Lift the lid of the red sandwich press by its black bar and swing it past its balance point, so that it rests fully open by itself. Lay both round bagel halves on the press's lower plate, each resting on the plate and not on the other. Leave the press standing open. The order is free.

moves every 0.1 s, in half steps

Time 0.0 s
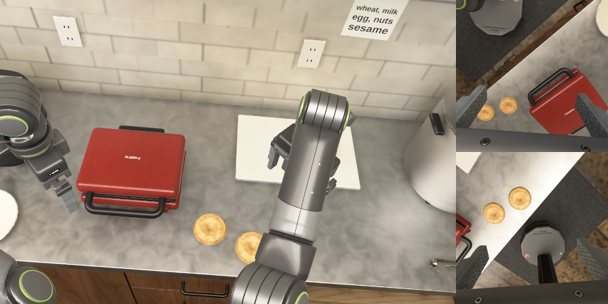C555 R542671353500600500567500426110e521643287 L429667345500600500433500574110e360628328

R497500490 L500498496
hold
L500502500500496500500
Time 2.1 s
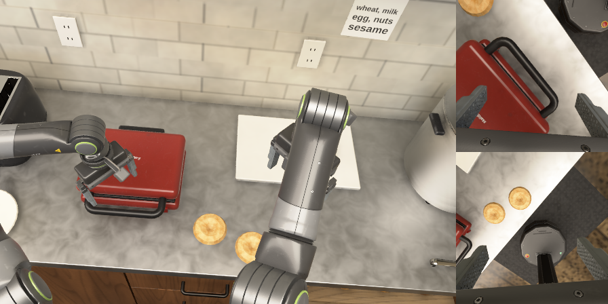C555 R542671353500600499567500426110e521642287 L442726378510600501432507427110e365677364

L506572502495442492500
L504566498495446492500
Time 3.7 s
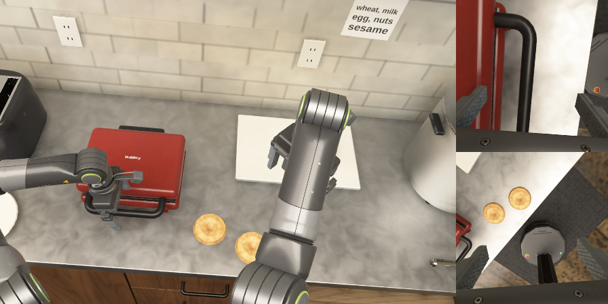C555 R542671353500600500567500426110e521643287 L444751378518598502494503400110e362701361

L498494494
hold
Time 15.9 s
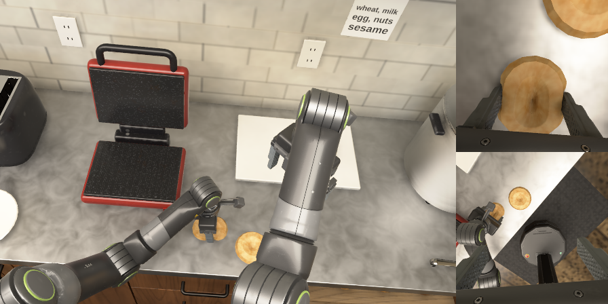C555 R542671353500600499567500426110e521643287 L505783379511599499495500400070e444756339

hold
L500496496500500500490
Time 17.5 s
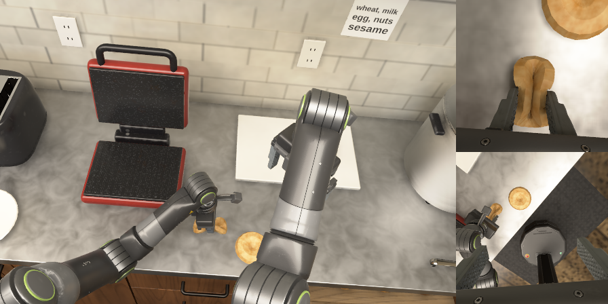C555 R542671353500600499567500426110e521643287 L505776379517598501495502400033e441755342

L494436502501500482500
L492434505499500482500
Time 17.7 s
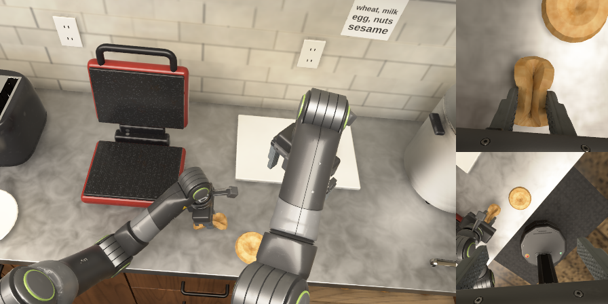C555 R542671353500600499567500426110e521643287 L504769380524597501495502400033e438753345

L490442505499500486500
L492458503499500490500
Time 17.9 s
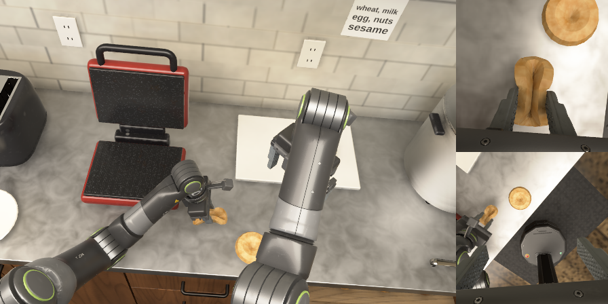C555 R542671353500600499567500426110e521643287 L503763381530595501495502400033e435751349

L496472500498500494500
L498484498
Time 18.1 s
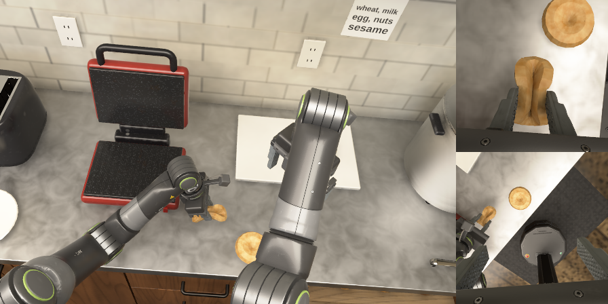C555 R542671353500600499567500426110e521643287 L503760381532595500495502400033e433750351

hold
hold
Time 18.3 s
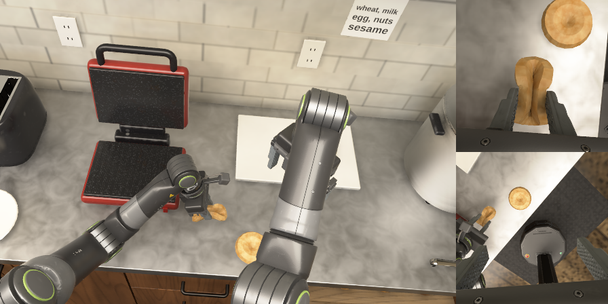C555 R542671353500600500567500426110e521643287 L503759381532595500495501400033e433750352

hold
L488498503
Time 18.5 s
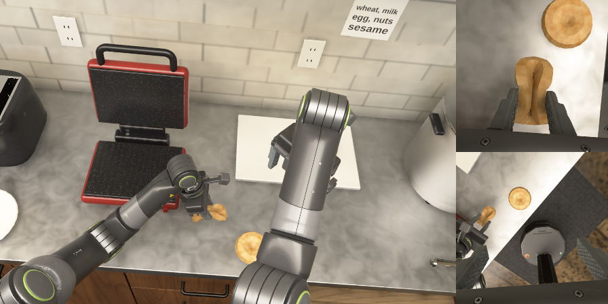C555 R542671353500600500567500426110e521643287 L502759381532595500495501400033e433750352

L477498510
L473496514500500502500
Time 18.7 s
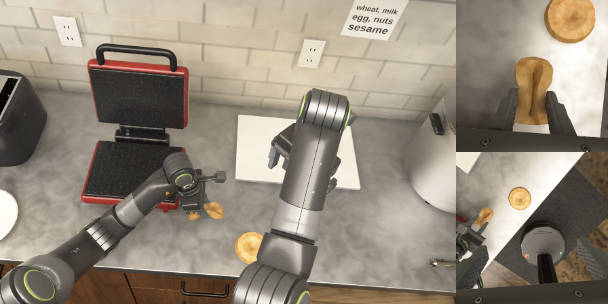C555 R542671353500600500567500426110e521643287 L499759383532595500495501400033e430749353

L482496507
hold
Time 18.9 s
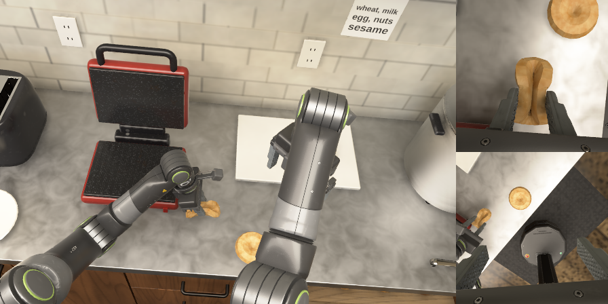C555 R542671353500600499567500426110e521643287 L498759384531595500495501400033e429748354

hold
hold
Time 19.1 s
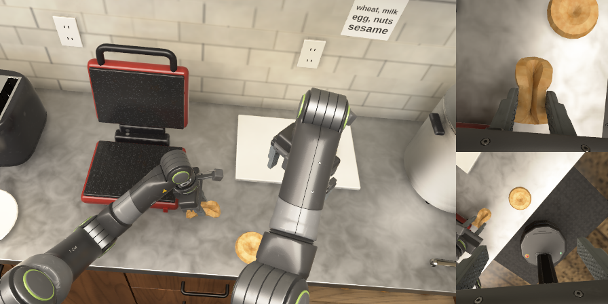C555 R542671353500600500567500426110e521643287 L498759384531595500495501400033e429748354

R497502488 L488498503
L473496512500500502500
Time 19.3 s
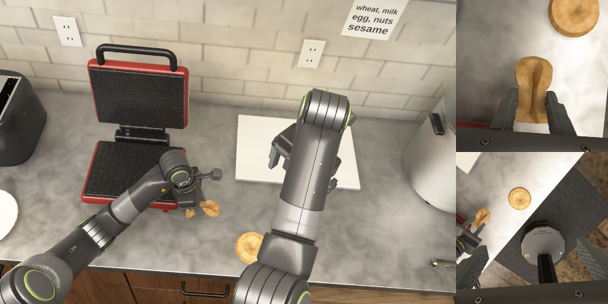C555 R543671353500600500567500425110e521643287 L496759385531595500495501400033e427748355

L453496521500500504500
L440496530500500506500
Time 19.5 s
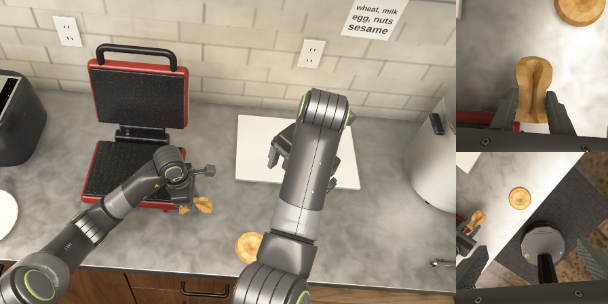C555 R542671353500600500567500426110e521643287 L491759388529596500495501400033e423746357

L425494539501500508500
L413492546501500508500
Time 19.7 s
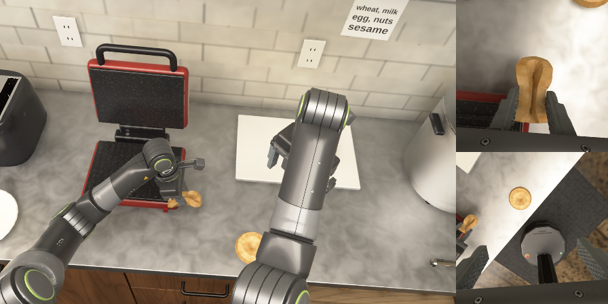C555 R542671353500600500567500426110e521643287 L482758393526597500495501400033e415743360

L407492549501500508500
L405492551501500508500
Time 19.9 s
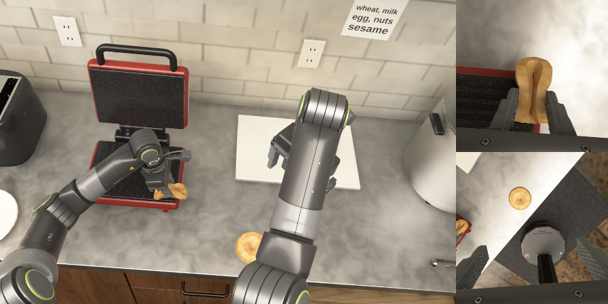C555 R542671353500600500567500426110e521643287 L471758399523597500495501400033e405737364

L407494551499500508500
L407494549501500510500
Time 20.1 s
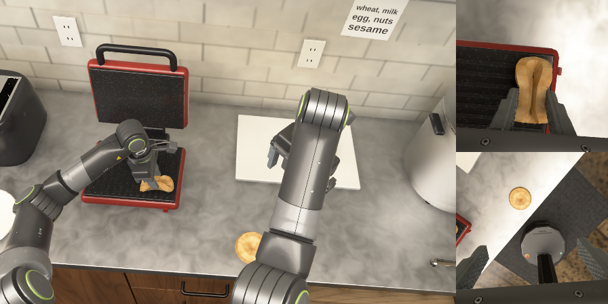C555 R542671353500600500567500426110e521643287 L461757405520598499495500400033e396731366

L407492549501500510500
L407492549501502508500
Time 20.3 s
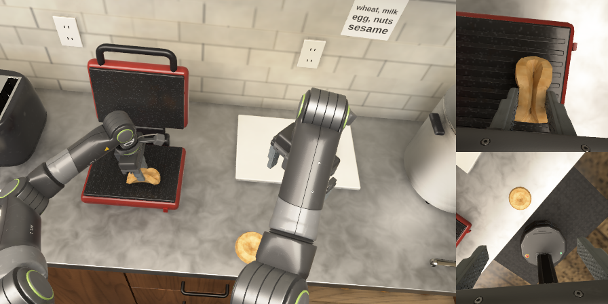C555 R542671353500600500567500426110e521643287 L450757411516599499495500400033e388725367

L407494549501500508500
L411498546501500508500
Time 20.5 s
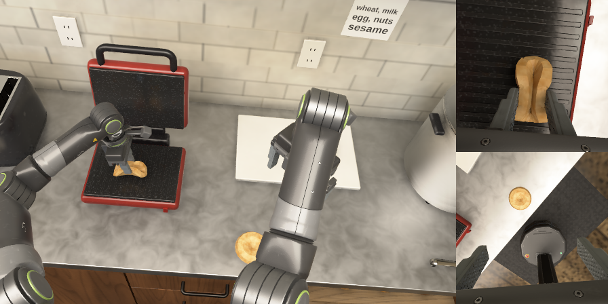C555 R542671353500600500567500426110e521643287 L440756417513599499495500400033e382719367

L427512539501500508500
L446528528
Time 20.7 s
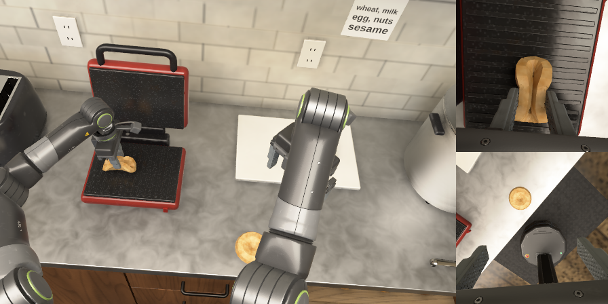C555 R542671353500600500567500426110e521643287 L432759421511599499495500400033e379716367

L469532514
L484526503502500502500
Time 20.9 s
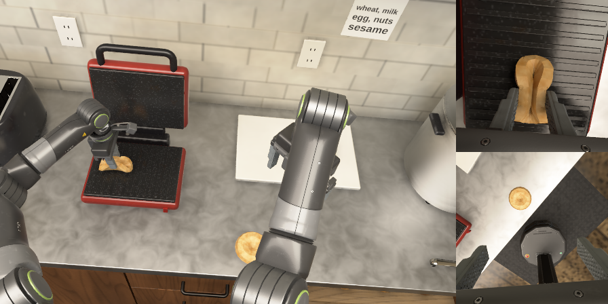C555 R542671353500600499567500426110e521643287 L430763423511599499495500400033e378716366

L496512498
L498502496
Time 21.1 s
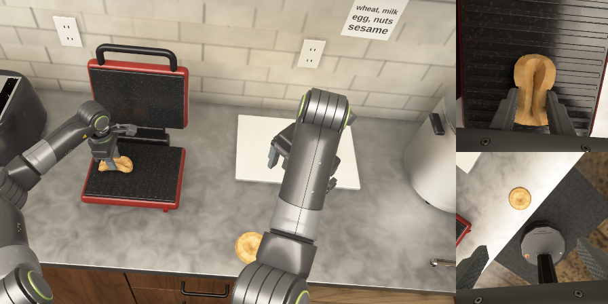C555 R542671353500600500567500426110e521643287 L430763423510599500494500400033e378717366

hold
hold
L500498498500500500532
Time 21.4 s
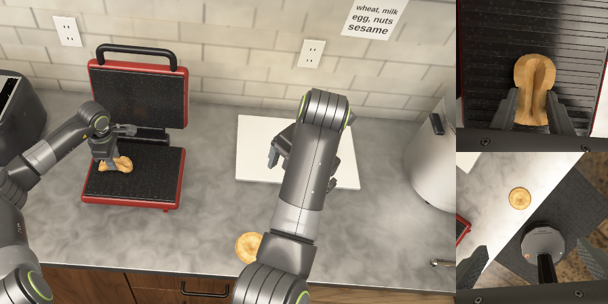C555 R542671353500600500567500426110e521643287 L429764423510599500494500400033e378717366

hold
L500498496
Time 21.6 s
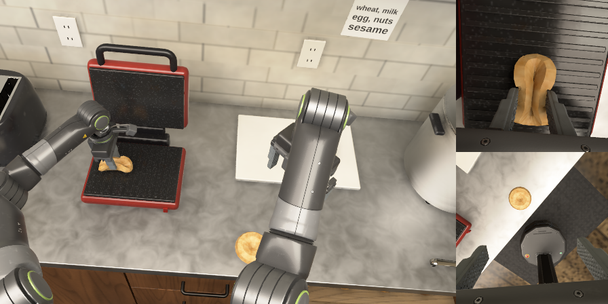C555 R542671353500600500567500426110e521643287 L429764423510599499494500400033e378717366

hold
hold
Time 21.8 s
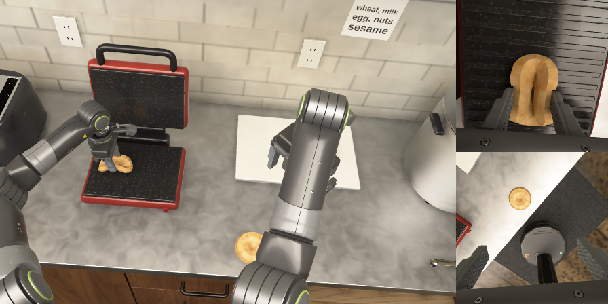C555 R542671353500600500567500426110e521643287 L429764423510599499494500400051e378717366

hold
hold
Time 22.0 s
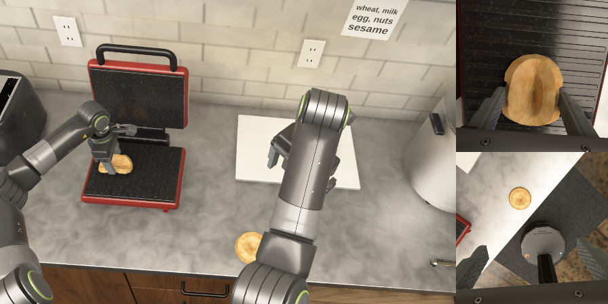C555 R542671353500600500567500426110e521643287 L429764423510599499494500400065e378717366

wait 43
L500494496500500500514
L500480496
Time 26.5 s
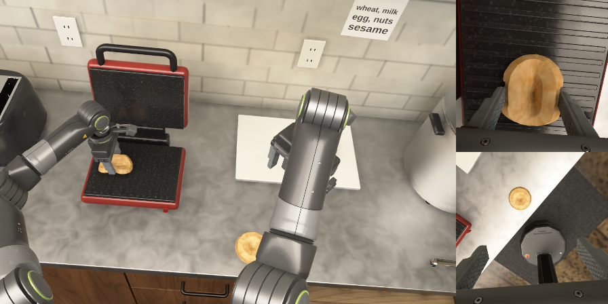C555 R542671353500600500567500426110e521643287 L429763423510599499494500400065e378717366

L507466491500500500526
L534464477500502498500
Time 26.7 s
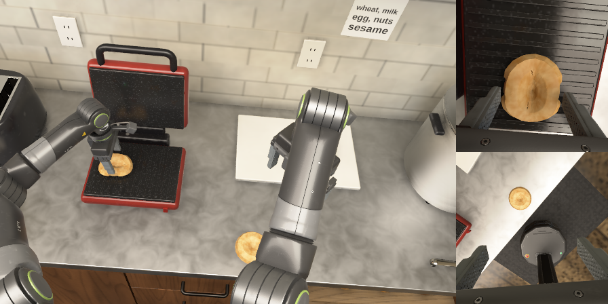C555 R542671353500600499567500426110e521643287 L430760422510599499494500400083e378716366

L563470461500506494500
L583484450500506494500
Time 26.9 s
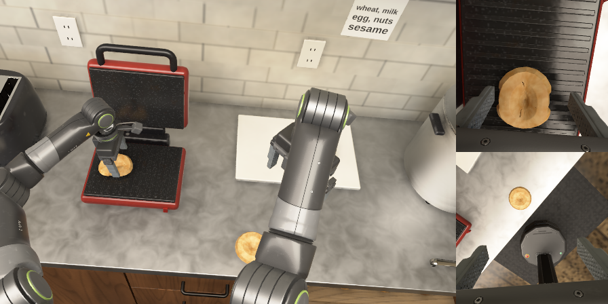C555 R542671353500600499567500426110e521643287 L437757419512599499492500400091e380717367

L592496447500506494505
L596500445500508494500
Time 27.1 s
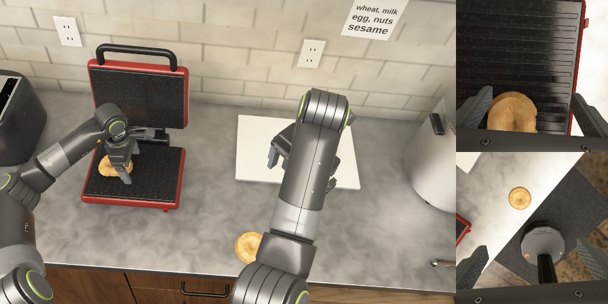C555 R542671353500600499567500426110e521643287 L447757413514599499490500401096e386722367

L594500445497508492500
L594500445497506492500
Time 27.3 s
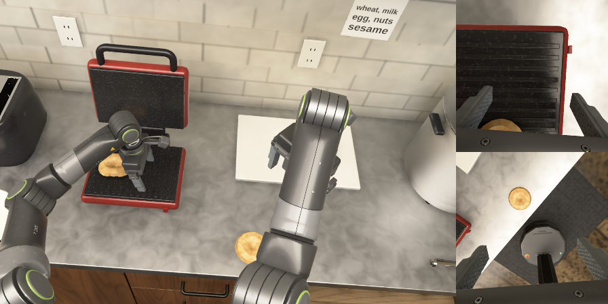C555 R542671353500600499567500426110e521643287 L458757407517599497487499401096e394728367

L594500445499506492504
L596500445501506488500
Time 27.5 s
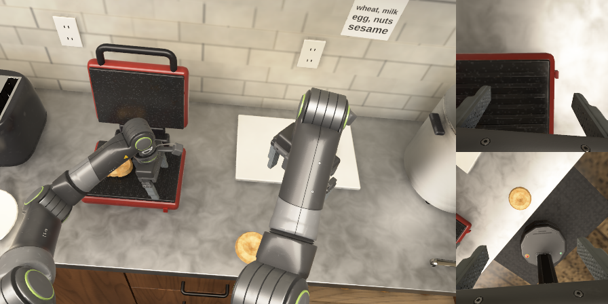C555 R542671353500600499567500426110e521643287 L466757403519598497485500401100e403734366

L596500445499506484500
L596500445499508484500
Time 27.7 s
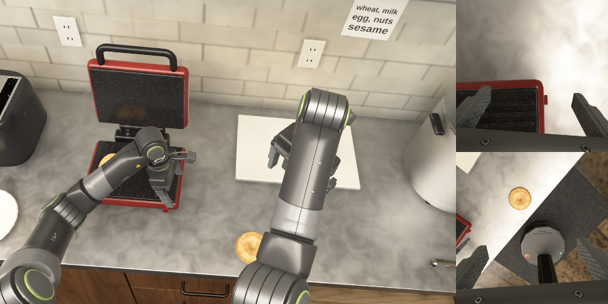C555 R542671353500600499567500426110e521643287 L480757396525597496482500402100e411739364

L596498445499508484510
L596500445499506486500
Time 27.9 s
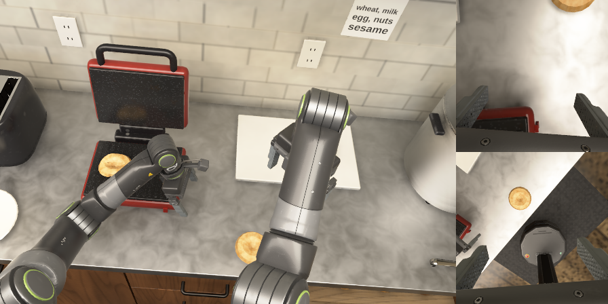C555 R542671353500600499567500426110e521643287 L491757390531595495479501402110e420743360

L596500445499506486500
L596498445499506488500
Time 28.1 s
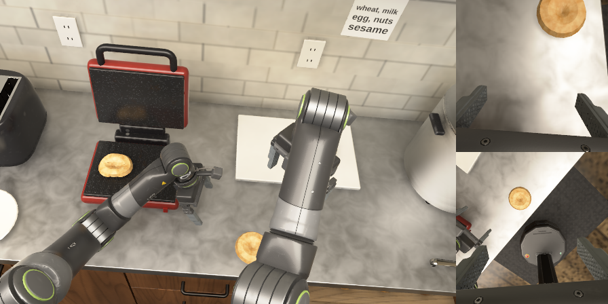C555 R542671353500600499567500426110e521643287 L502758384536593493477502403110e430746356

L594500445499506490500
L592502443500508494500
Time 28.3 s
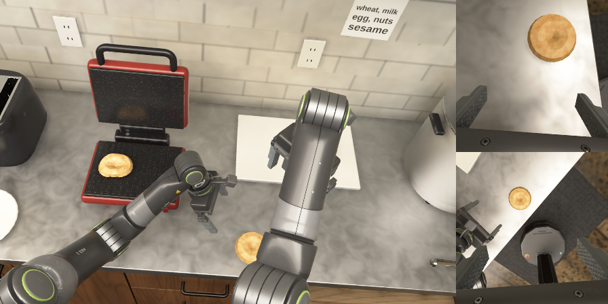C555 R542671353500600499567500426110e521643287 L513758379539592492475502403110e440749351

L590506445500508498500
L583524450500506506500
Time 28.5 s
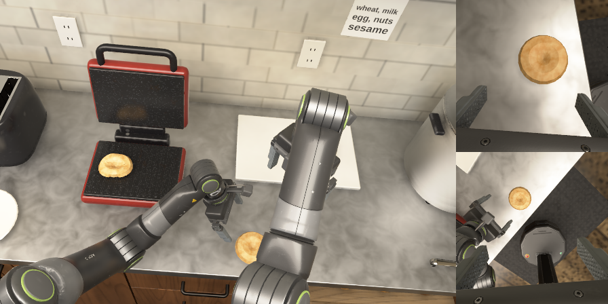C555 R542671353500600499567500426110e521643287 L523759373539591490472502404110e450749345

L573546455501506512500
L554558464501504510500
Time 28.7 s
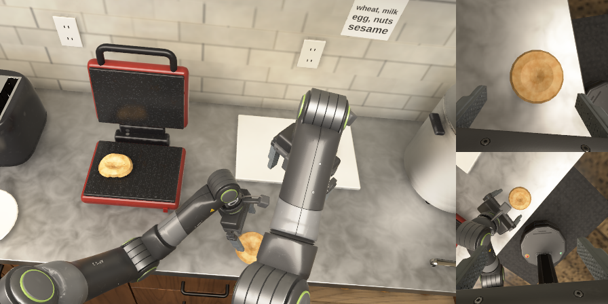C555 R542671353500600500567500426110e521643287 L532764368535593490469501405110e459749339

L534558475
L519544487500500502500
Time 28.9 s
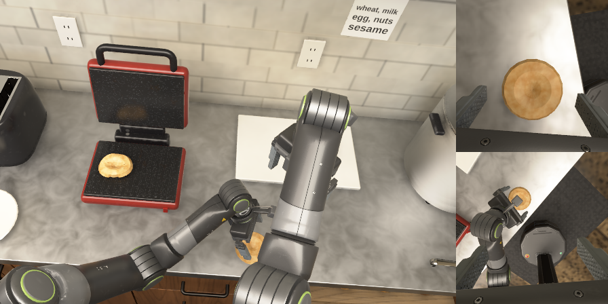C555 R543671353500600500567500425110e521643287 L536771365533594489469500405110e462750335

L509530491
L504514494
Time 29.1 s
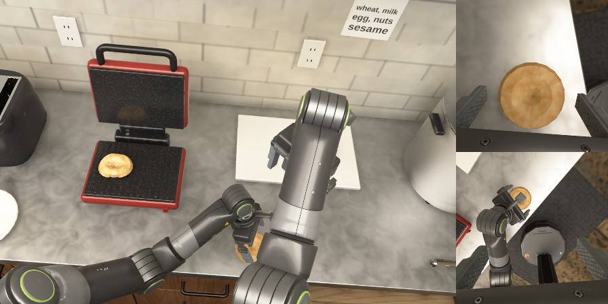C555 R542671353500600500567500426110e521643287 L537775364532594489469500405110e463750333

hold
hold
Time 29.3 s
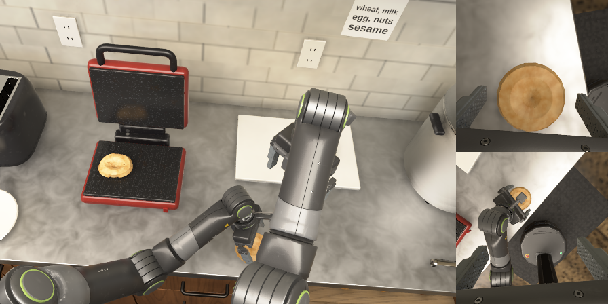C555 R542671353500600500567500426110e521643287 L538775364532594489469500405110e462750333

L500508496
L498520496
